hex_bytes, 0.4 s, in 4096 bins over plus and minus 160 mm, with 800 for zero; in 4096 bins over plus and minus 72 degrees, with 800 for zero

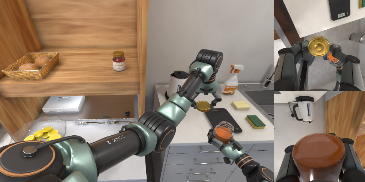R 358 554 453, -34 -1 94, -94 0 -34, 0, tips 0 -9 134, 12 7 135, -12 8 135. L 304 447 508, 20 98 8, 94 -17 -29, 52, tips 0 34 145, 12 -35 147, -12 -35 147. Camera 763, 0 59 81, 100 0 0

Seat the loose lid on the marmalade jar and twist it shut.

8017FD7FC800800800FFF8008008008008008008008008005FBB6C7098D07B0585B4C800800800800800800800800800
